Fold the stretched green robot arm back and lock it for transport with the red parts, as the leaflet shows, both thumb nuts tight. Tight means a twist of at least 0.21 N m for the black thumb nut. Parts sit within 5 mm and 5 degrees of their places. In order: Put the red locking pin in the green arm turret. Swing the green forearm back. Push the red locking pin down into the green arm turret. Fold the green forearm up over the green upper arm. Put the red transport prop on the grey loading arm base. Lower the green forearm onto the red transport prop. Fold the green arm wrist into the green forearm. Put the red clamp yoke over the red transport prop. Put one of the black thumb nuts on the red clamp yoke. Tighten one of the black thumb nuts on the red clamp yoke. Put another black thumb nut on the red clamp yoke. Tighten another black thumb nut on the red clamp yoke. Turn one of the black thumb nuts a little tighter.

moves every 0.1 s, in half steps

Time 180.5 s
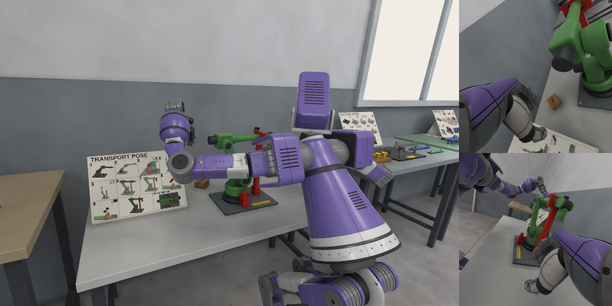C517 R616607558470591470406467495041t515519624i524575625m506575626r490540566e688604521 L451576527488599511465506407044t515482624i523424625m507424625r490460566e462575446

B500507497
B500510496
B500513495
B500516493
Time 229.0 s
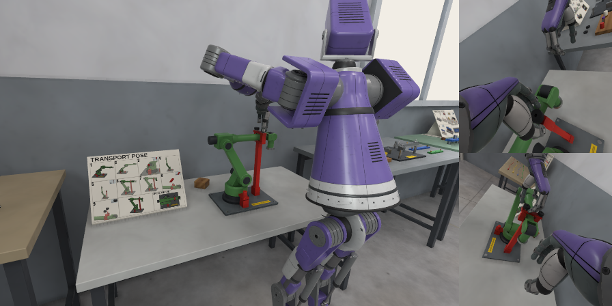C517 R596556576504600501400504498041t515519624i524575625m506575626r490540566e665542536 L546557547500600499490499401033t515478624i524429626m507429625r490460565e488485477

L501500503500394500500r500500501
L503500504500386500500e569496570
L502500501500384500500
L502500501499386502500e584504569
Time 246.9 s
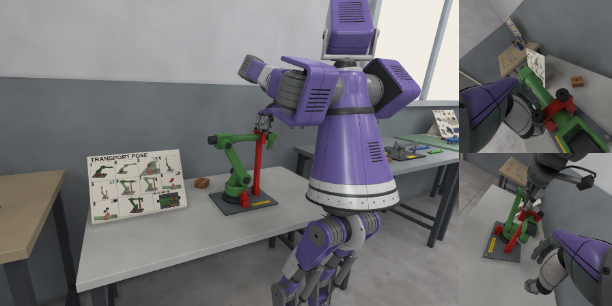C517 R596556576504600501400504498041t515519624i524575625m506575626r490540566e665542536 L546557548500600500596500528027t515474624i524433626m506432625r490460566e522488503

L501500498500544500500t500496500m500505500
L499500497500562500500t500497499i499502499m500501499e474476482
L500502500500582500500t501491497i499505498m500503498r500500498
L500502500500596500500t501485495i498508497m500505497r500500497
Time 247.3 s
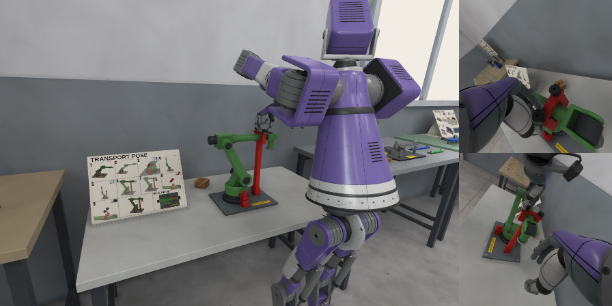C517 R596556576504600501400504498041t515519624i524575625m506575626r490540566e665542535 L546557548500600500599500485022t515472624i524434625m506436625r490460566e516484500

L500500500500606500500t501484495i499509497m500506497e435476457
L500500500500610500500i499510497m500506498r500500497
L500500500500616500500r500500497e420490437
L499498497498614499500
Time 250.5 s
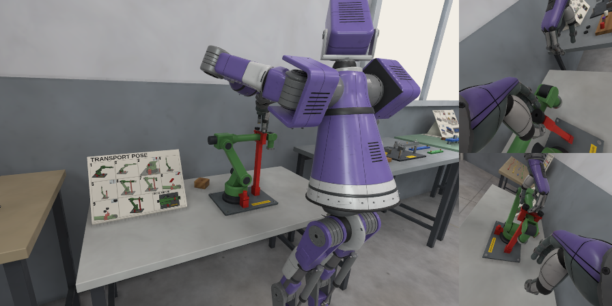C517 R596556576504600501400504498041t515519624i524575625m506575626r490540566e665542536 L546557547500600499490499400032t515476624i524429625m506430625r490459562e488485477

L501500503500394500500r500501503e553496562
L502500501502384501500r500501502
L502500501501384503500e581498574
L502500501499384502500
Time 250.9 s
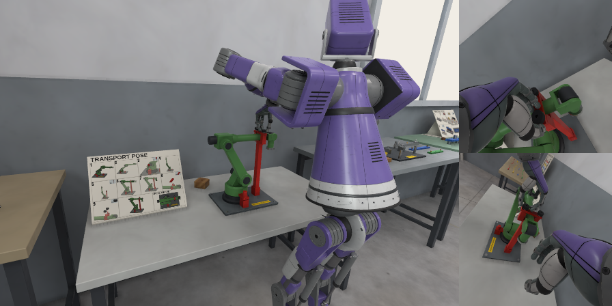C517 R596556576504600501400504498041t515519624i524575625m506575626r490540566e665542536 L546557548501600501563500422032t515476624i523430625m506429625r490460566e500485490

L502500501497384501500e582514563
L501504498497388501500
L501502498497394501500e565522543
L501500498497404501500e562508533
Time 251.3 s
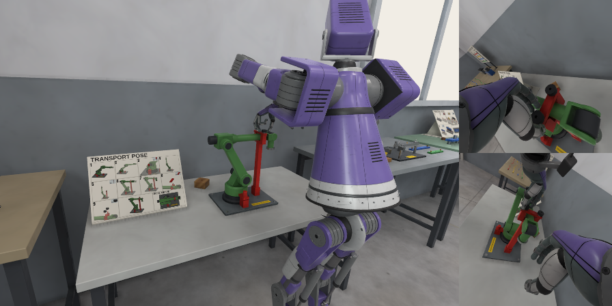C517 R596556576504600501400504498041t515519624i524575625m506575626r490540566e665542536 L546557548500600501600500490032t515476624i523430625m506429625r490460566e515489500

L503500499497416501500e556496523
L502498501500446500500
L500500500500480500500
hold
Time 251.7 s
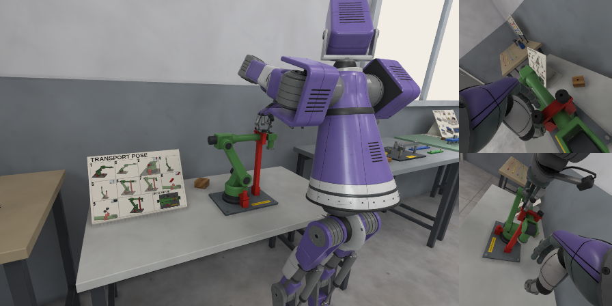C517 R596556576504600501400504498041t515519624i524575625m506575626r490540566e665542536 L546557548500600500595500531032t515476624i523430625m506429625r490460566e522488504

L500500500
Lt500499500i500501500m500501500
L502500501500502500500t500496500i500504500m500507500
L500500500500504500500m500509500
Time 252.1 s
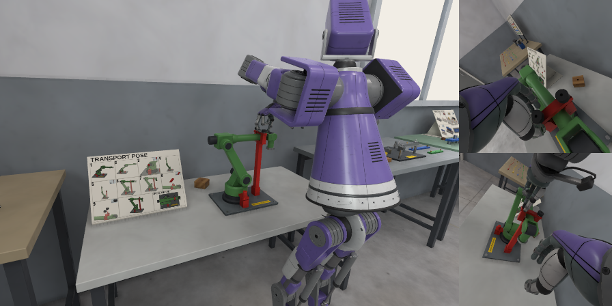C517 R596556576504600501400504498041t515519624i524575625m506575626r490540566e665542536 L546557548500600500595500530030t515475624i523431625m506431625r490460566e522489504

L500500500500512500500i500504500m500504500
L500500500500522500500t500497500i500504500m500499500
L500500500500542500500t500502500i500504500e486480488
L500500500500560500500t500499500i500501500m500503500
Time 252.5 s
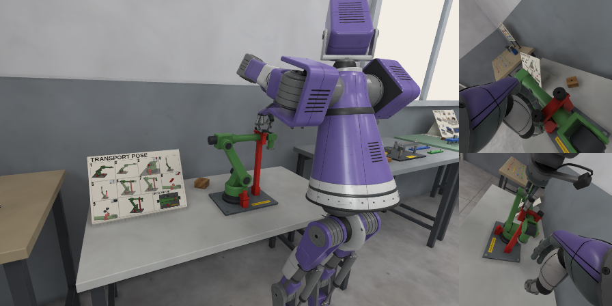C517 R596556576504600501400504498041t515519624i524575625m506575626r490540566e665542536 L546557548500600500599500514024t515473624i524435625m506433625r490460566e521487502

L498500499500582500500t500493499i500502499m500506499r500499498
L499502497500594500500t501486496i499505498m500508497r500500497
L498500499500604500500t501484496i499507498m500508497r500500497e436474455
L500500500501610498500t500484495i499508498m500509497r500500497
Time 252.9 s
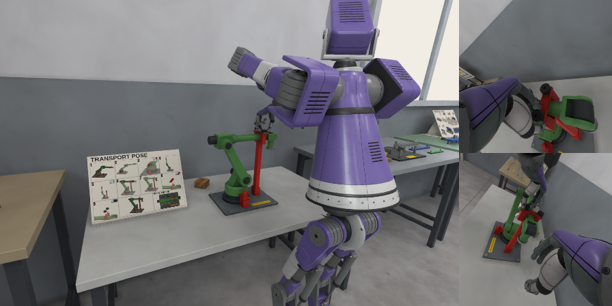C517 R596556576504600501400504498041t515519624i524575625m506575626r490540566e665542536 L546557548500600500587500451021t517471624i524436625m506436625r490460563e510482496

L501500498501612498500t499485496r500500497e422488438
L499500497500616500500i499507498r500500497
L498500499500616500500r500500497e425504429
L498500499498616499500
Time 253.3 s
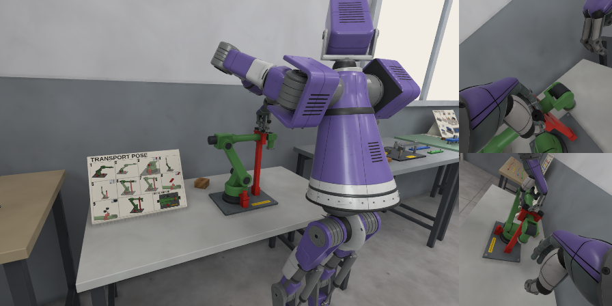C517 R596556576504600501400504498041t515519624i524575625m506575626r490540566e665542536 L546557548499600500524500403020t517472624i524437625m506436625r490460560e495481483

L498500499499598497500r500499497e459496449
L497500501499578497500e482486470
L497500501499570497500
L499500502501566498500r500499499
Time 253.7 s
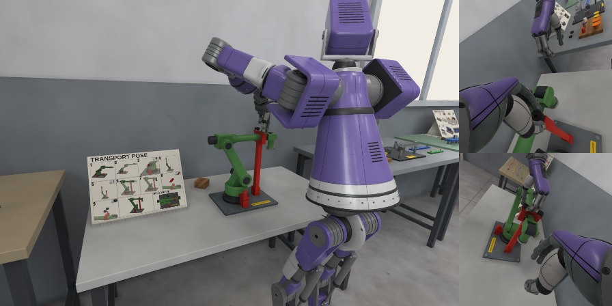C517 R596556576504600501400504498041t515519624i524575625m506575626r490540566e665542536 L546557547499600499461499408020t516471624i524437625m506436625r490459557e489479475

L498500504501562498500e479546493
L498500504500564500500e472580497
L498500504500568500500e478596504
L499500502500576500500
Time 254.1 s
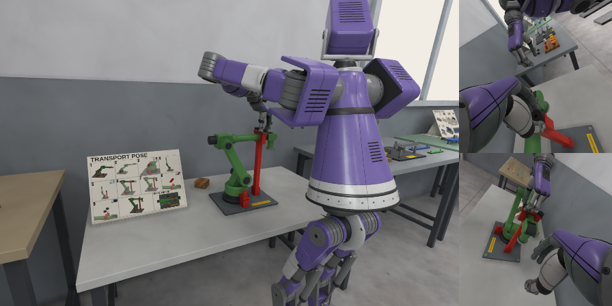C517 R596556576504600501400504498041t515519624i524575625m506575626r490540566e665542536 L546557548500600500429499429020t516472624i524437625m506436625r490458556e485492475

L500500500500584500500
L501498498501562498500t498485495r500499499
L502500501
hold
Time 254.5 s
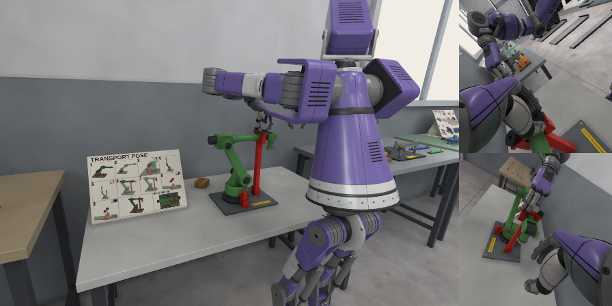C517 R596556576504600501400504498041t515519624i524575625m506575626r490540566e665542536 L546557548501600500405501470020t516472624i524437625m506436625r490457555e487502479

hold
Lt498487497i499505499m500507497
L500498500499496502500t499495499i500502500m500503499
L500498500500486500500t500501500i500499500m500499500
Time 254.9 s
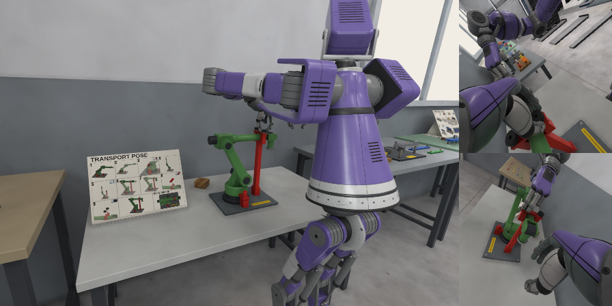C517 R596556576504600501400504498041t515519624i524575625m506575626r490540566e665542536 L546557548500600500405500468021t516472624i524436625m506436625r490457555e487501479

L500500500500472500500t500501500
L498500499500450500500t500501500i500498500m500498500
L498500499500432500500t500502500i500497500m500498500e491444475
L501500498500426500500t500504500i500496500m500496500
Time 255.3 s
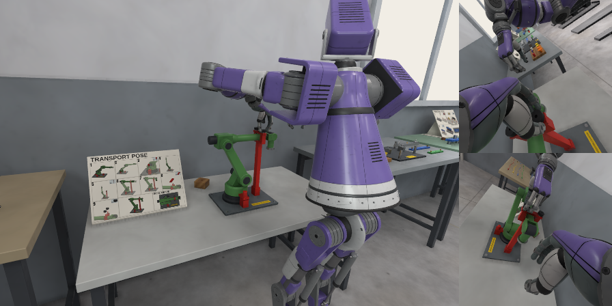C517 R596556576504600501400504498041t515519624i524575625m506575626r490540566e665542536 L545557548500600500420500440026t516474624i524434625m506433626r490457555e484496475

L501498498500426500500t500503500e512420490
L502502496500428500500t500501500i500498500m500497500r500501503e510454498
L503500499500426500500i500498500r500501505e501504503
L502500501500418500500r500501506e497548514
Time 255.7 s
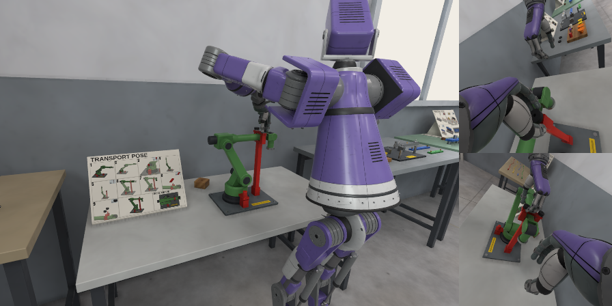C517 R596557576504600501400504498041t515519624i524575625m506575626r490540566e665542536 L546558547499600499461499408032t516477624i524431625m506430626r490458558e486487474

L498496504503418499500t499500500r500501505e504548522
L499500502503442499500r500501505
L501498503502470501500r500501504
Lr500501503
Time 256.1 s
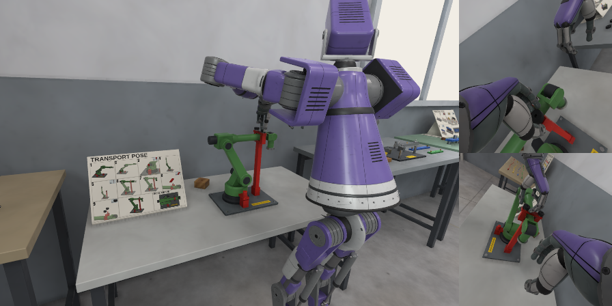C517 R596556576504600501400504498041t515519624i524575625m506575626r490540566e665542536 L546557548500600500502500400032t515477624i524430625m506429626r490459565e487493478

hold
hold
hold
Lt500497500i500503500m500504499
L500500500500504500500t500496500i500504500m500506499
